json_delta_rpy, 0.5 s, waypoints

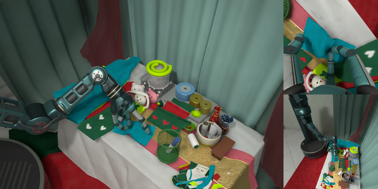R 609 162 17, 19 -11 -97, -84 50 -22, 55, tips 0 -84 152, 10 6 152, -10 6 152. Camera 627 -567 891, 3 72 -69, 100 -3 1

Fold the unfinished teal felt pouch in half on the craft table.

{"arm": {"position": {"x": 0.9, "y": -0.6, "z": -4.5}, "rotation": {"roll": 5.7, "pitch": 9.4, "yaw": 0.4}, "grip": 0.39, "thumb": {"thumb_x": 0.0, "thumb_y": -0.1, "thumb_z": -0.1}, "index": {"index_x": 1.8, "index_y": 0.9, "index_z": 0.9}, "middle": {"middle_x": -1.7, "middle_y": 0.8, "middle_z": 0.7}}}
